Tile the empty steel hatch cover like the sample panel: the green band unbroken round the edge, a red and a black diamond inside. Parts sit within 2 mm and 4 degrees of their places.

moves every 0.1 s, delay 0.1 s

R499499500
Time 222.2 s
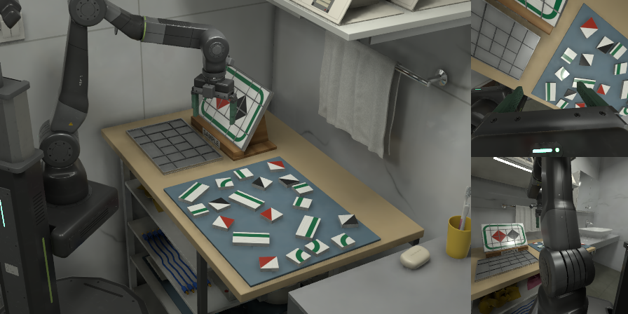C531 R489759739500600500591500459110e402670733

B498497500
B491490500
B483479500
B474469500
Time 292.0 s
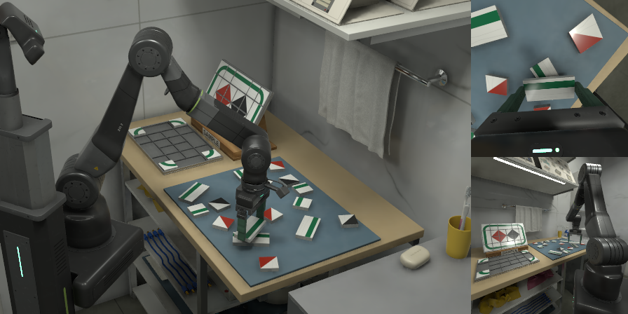C531 R517799656496600502448500415100e452679672

R499498503501519501500
R499498502501519501500
R499497503501519502500
R499497502501520501500
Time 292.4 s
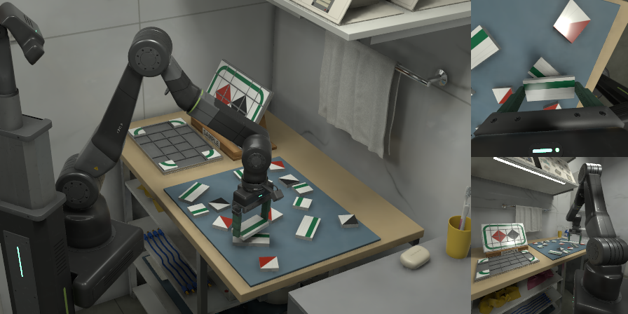C531 R517799657496600504428500430100e452679672

R499498502501520501500
R499498502502519501500
R499498503502519501500
R499498503501519500500
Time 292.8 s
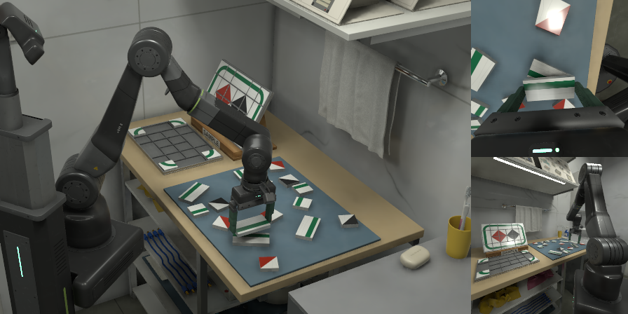C531 R517798658495600507411499454100e452679671

R500497502501519500500
R500497502502518500500
R499498502502517500500
R499499502501515500500
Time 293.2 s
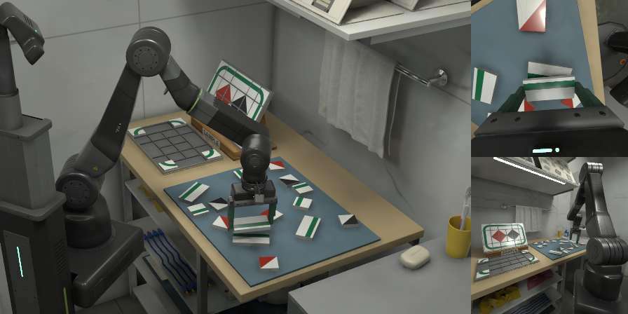C531 R517798659497599511401499484100e451678671

R499499502501513500500
R500499501501509500500
R500499500501506500500
R499499501500503500500
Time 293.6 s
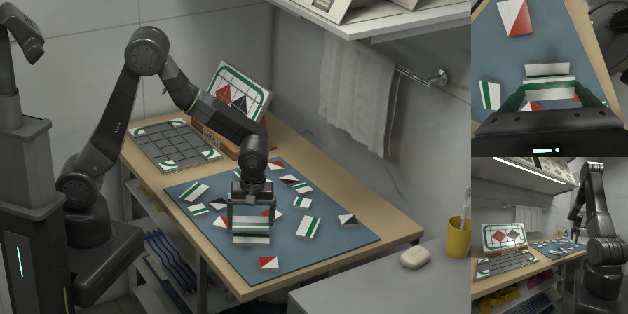C531 R517798659499599513400499500100e450678671

R499499501
hold
hold
hold
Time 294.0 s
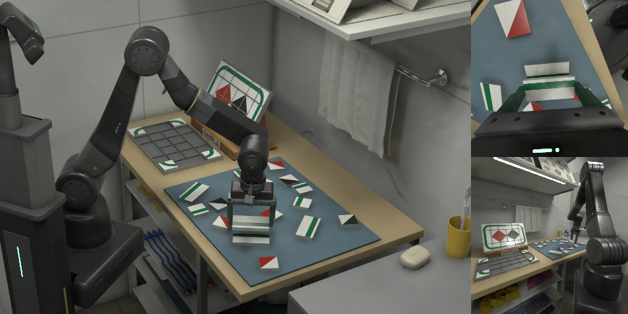C531 R517798659499599513400499502100e450678671

hold
R499497501500498500500
R499496502500495500500
R499496502499491499500
R499497503499488498500
R499497504499485498500
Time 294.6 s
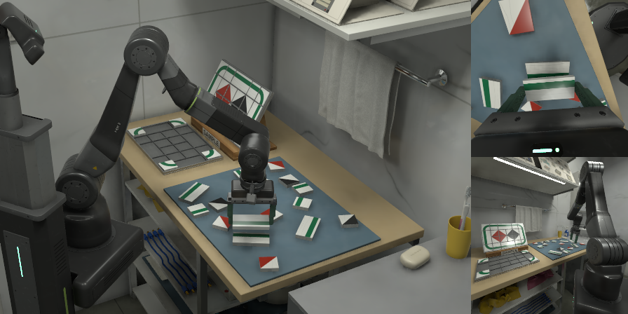C531 R517797660499599512400500493100e449678671

R499497504499483498500
R499497504500483498500
R499498505500483498500
R500498505500482498500
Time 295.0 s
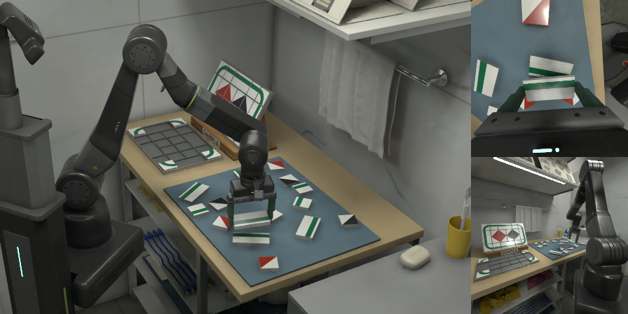C531 R517796661499599511404502472100e449677672

R500498505499482498500
R499498504500482498500
R499498504500482497500
R499498504500483497500
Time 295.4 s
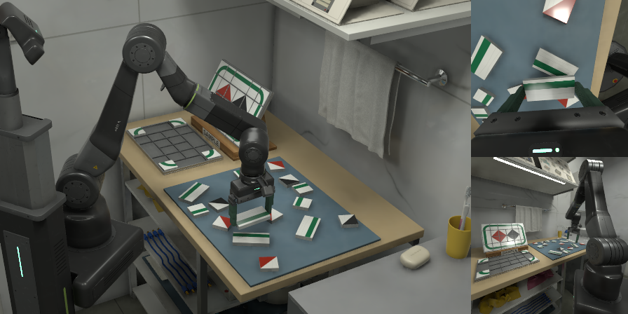C531 R517795663499599510415505447100e448677673

R499498505500483498500
R500499505501482498500
R500499505501482498500
R499499505501483498500
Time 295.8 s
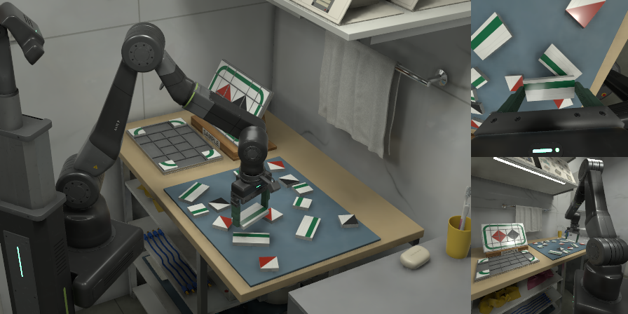C531 R517795665500599511432508427100e448677673

R499499505501483498500
R499499505501482498500
R499499505501482498500
R499499505501482498500
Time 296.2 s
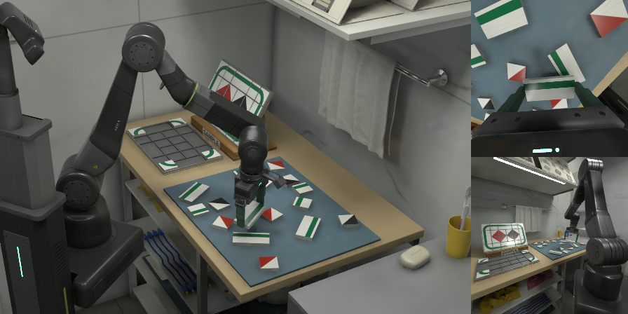C531 R517795667499599513454511412100e448677674

R499500505502483498500
R499501505502483498500
R499501504501484498500
R499500503501486499500
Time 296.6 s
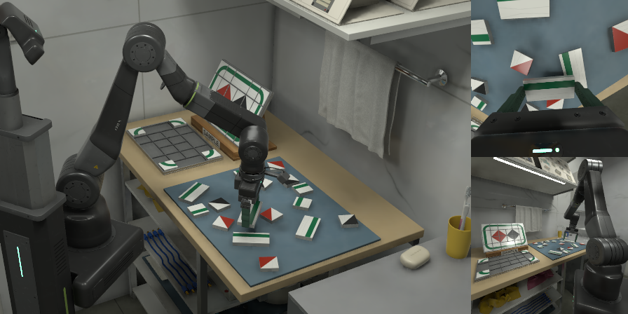C531 R517796669499599515482514403100e448677674

R499501503501488499500
R499502502501492500500
R499502502501495500500
hold
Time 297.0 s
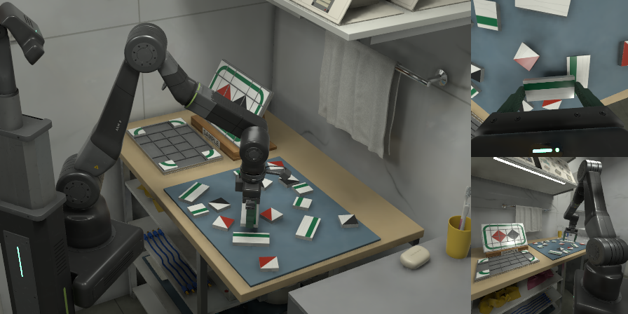C531 R517797670497599516497516401100e450678674

R499499501500499499500
hold
R499499500
hold
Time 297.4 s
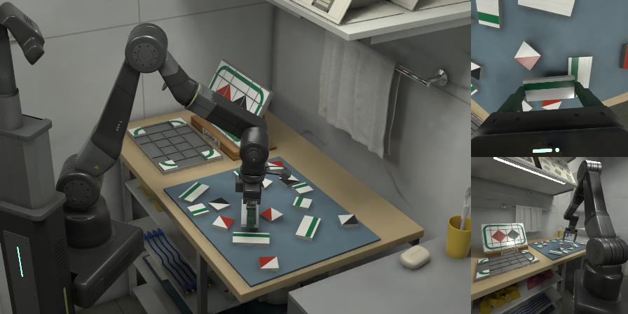C531 R517797671498599516499516401100e449678675

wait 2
R499498500
R499496495499500500500
R499493489497500500500
R499495481494501499500
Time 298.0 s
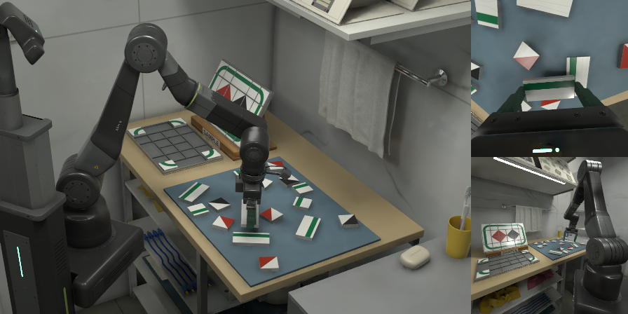C531 R517796668497599514499514401100e449677674

R500499474492501499500
R500504472491501499500
R500507475492501499500
R499508483494501499500
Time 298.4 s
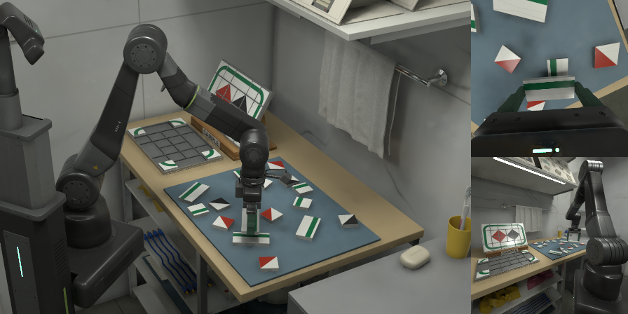C531 R517797657499600503497503400100e450678672

R499507491
R499503497
R499500499
hold
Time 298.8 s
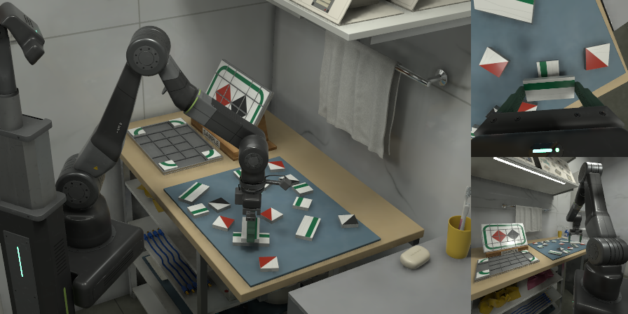C531 R517799655500600500497500400100e451678672

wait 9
R500500501
R500502500
R500503500
R499503500
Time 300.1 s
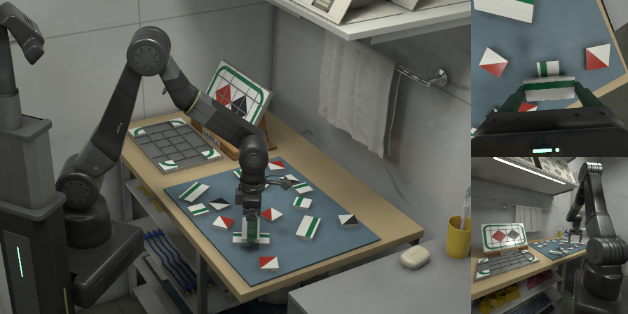C531 R517800655500600500497500400100e451679672

R499503501
hold
R499500500499500500500
hold
